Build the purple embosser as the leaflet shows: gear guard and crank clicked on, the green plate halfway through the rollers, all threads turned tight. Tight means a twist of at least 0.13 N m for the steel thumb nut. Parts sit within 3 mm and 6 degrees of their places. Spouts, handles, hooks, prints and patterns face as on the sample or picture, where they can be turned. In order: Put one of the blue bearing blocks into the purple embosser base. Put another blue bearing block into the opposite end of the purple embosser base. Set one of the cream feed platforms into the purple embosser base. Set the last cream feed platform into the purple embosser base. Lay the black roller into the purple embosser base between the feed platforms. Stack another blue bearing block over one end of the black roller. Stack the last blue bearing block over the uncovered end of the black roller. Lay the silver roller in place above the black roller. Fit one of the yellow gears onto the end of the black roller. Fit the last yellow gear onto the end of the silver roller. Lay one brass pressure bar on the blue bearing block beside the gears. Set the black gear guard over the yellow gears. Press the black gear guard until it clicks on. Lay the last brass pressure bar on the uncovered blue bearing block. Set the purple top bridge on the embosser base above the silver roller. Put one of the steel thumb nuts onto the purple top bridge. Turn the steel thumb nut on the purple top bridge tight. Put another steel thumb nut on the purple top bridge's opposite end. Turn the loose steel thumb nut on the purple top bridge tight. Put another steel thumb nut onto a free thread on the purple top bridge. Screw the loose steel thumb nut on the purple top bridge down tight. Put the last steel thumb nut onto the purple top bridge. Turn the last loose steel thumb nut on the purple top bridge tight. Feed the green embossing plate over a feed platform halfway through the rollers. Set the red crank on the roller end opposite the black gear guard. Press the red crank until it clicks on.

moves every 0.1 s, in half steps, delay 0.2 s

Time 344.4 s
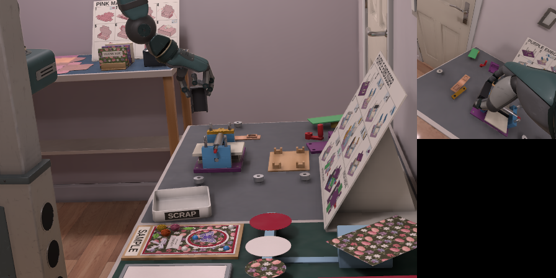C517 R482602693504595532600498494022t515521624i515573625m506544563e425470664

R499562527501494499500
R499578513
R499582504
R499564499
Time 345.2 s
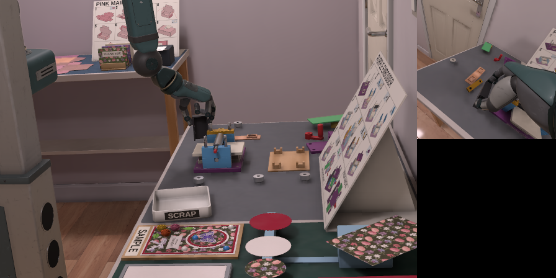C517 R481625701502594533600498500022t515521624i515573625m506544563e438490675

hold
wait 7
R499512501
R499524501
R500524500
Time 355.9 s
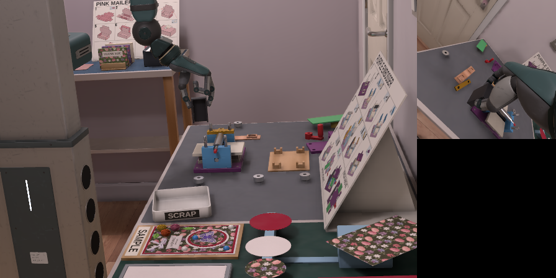C517 R482607701503600495600497500022t516520624i515571625m506544563e436467701

R552488436499514499500
R552504436499514499500
R540520449499510499500
R523530467
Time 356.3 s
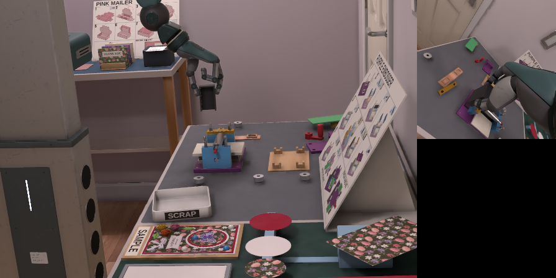C517 R490602693503600494600497492022t516520624i515571625m506544563e434466698

R509534484500502500500
R503526494500502500500
R500512497
hold
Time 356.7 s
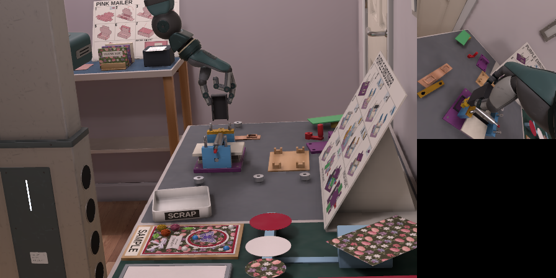C517 R496609685502600494599497487022t516520624i515571625m506544563e441473693

hold
hold
hold
hold
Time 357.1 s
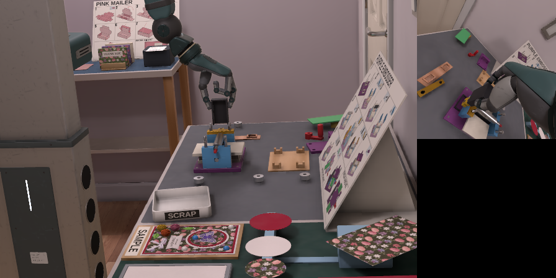C517 R496609685502600494599497487022t516520624i515571625m506544563e441473693

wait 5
R500516500
R501534499
R503552497502500504500
R504560498502500507500
R504554498502500510500
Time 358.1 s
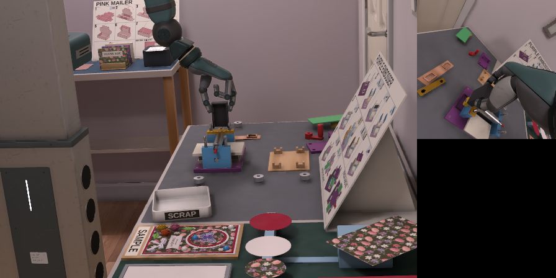C517 R496613685502600494599497487022t516520624i515571625m506544563e444476693

R504540498500500508500
R501522499
R499512499
R500506500500500500500
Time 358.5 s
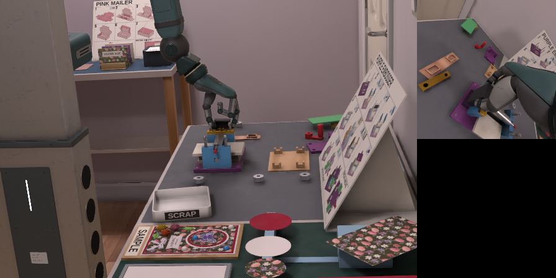C517 R496625684496600495599504487022t516520624i515571625m506544563e452485691

R500506500
R500504500
R500502500498500496500
R499502501498500493500
